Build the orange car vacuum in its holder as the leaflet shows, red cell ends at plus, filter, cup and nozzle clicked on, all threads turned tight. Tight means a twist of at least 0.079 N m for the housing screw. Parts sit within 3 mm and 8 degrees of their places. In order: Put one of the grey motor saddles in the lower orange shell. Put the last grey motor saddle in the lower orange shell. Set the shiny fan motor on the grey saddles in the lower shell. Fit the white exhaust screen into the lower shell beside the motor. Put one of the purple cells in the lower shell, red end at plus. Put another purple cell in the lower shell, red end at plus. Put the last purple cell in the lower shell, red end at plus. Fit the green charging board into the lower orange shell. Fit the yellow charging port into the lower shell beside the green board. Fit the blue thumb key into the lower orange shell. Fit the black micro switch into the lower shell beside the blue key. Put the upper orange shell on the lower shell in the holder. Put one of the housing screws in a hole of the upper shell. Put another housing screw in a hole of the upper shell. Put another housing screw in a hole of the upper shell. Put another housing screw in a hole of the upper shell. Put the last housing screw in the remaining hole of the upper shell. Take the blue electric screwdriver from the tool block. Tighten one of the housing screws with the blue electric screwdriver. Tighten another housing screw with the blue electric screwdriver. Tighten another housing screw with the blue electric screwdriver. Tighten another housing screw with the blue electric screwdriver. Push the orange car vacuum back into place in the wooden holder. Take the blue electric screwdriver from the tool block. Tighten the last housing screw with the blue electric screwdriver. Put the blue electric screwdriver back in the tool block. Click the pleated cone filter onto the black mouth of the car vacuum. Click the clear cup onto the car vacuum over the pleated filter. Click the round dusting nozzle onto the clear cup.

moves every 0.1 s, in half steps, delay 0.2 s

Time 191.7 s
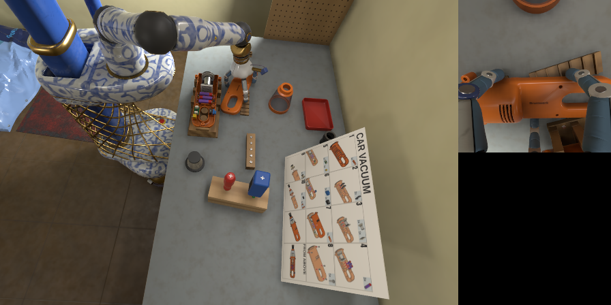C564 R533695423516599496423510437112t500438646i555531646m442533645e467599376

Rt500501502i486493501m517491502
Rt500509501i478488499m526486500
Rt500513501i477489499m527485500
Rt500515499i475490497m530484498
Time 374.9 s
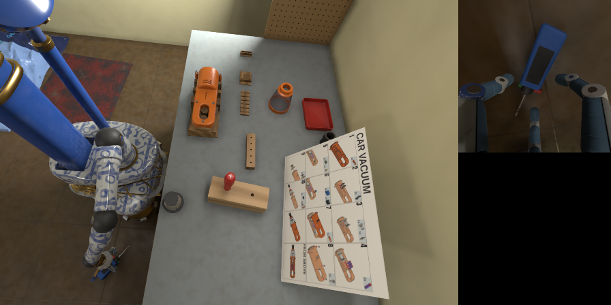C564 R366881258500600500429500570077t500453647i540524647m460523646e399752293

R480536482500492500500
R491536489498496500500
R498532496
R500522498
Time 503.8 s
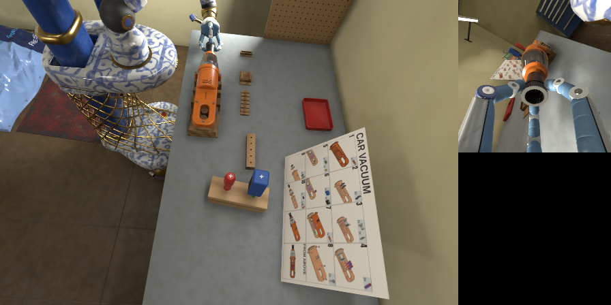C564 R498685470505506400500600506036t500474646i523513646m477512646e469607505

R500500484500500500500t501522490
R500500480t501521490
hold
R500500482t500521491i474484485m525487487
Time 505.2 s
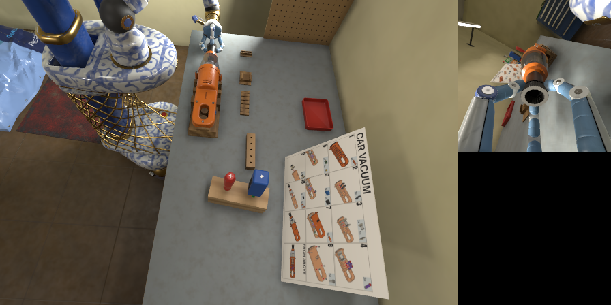C564 R499686469502504400499600504036t500474646i522514646m478512646e471611505

Rt500519492i476485486m522487488
Rt500521490i473484484m525486486
Rt500516493i479487489m519489490
R500500502t500506498i493496497m507496497
R500500496t500499500i501500500m499500500
Rt500499500i501501500m499501500
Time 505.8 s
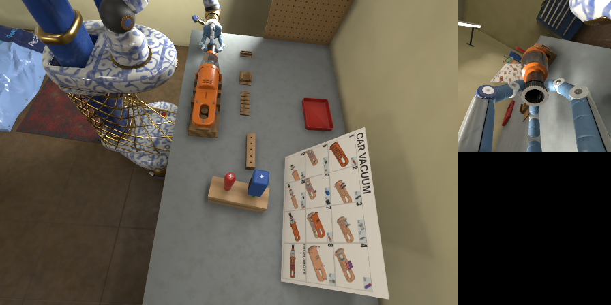C564 R499686469502504400499600504036t500474646i523514647m478512646e471611505

Rt500498500i501501500m499501500
R500498502t500498500i502501500m498501500
R499498510t500494500i506503500m495503500
R498498522t500491500i510505499m491505500
R499498530i508504499
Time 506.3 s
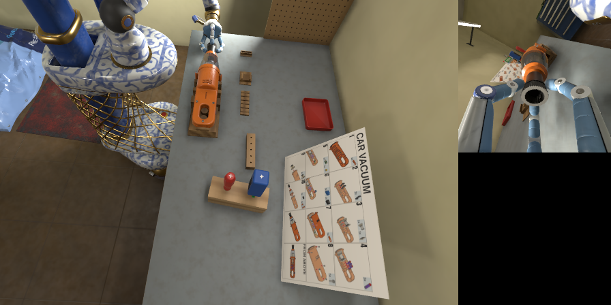C564 R499686469503504400499600504042t500471646i525515647m475514646e471610505

R499500530i504502500
R499500524t500498500
R500500514
hold
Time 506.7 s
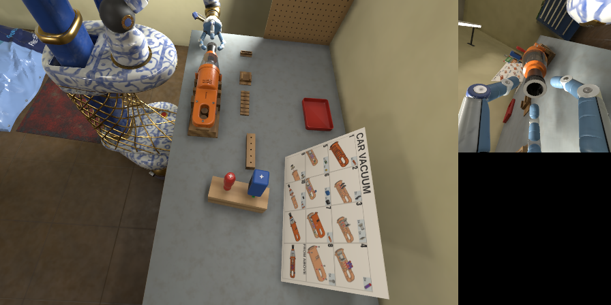C564 R499686475502504400499600504060t500462646i533519646m467518646e470612507

hold
hold
R500490516502500500500e487496510
R499476530504500500500e474486515
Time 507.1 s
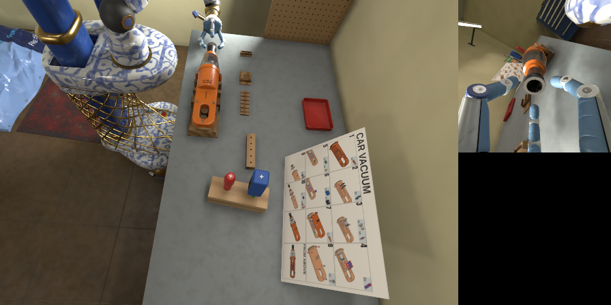C564 R499686477503504400499600504061t500461646i533519647m466519646e469613507

R499442528512500499500e472448497
R498410520520500500500
R497392512522500502500
R499394508520500502500
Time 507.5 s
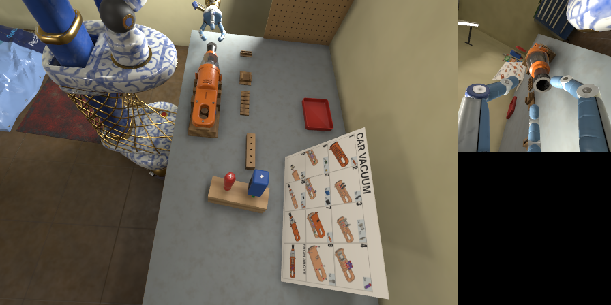C564 R499677482503511401500599511061t500461646i533519647m466519646e465608508

R501420506516500500500
R500450502510502499500
R500474502504502500500
R500488502
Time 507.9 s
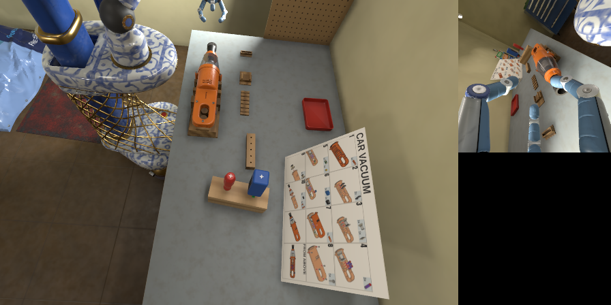C564 R498658484503525403499597525061t500461646i533519647m466519646e459587498

R500496500500500500500
hold
hold
hold
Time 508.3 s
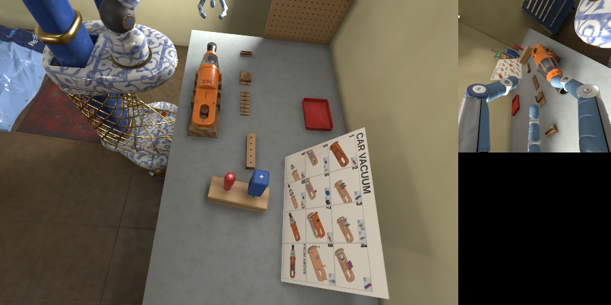C564 R498655484502527404499596527061t500461646i533519647m466519646e458585497

hold
hold
hold
hold
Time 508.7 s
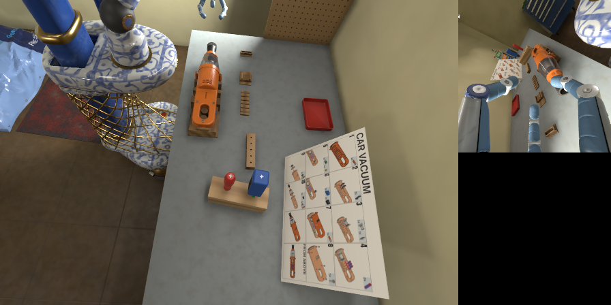C564 R498655484502526404499596526061t500461646i533519647m466519646e458585497

hold
hold
hold
hold
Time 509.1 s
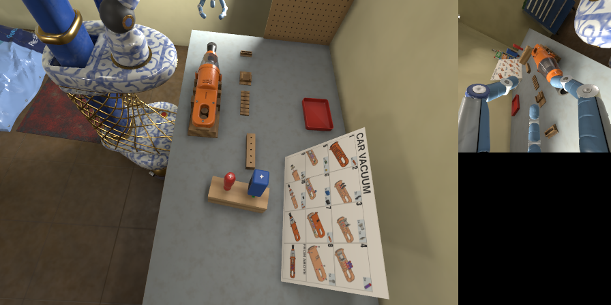C564 R498655484502526404499596526061t500461646i533519647m466519646e458585497

done
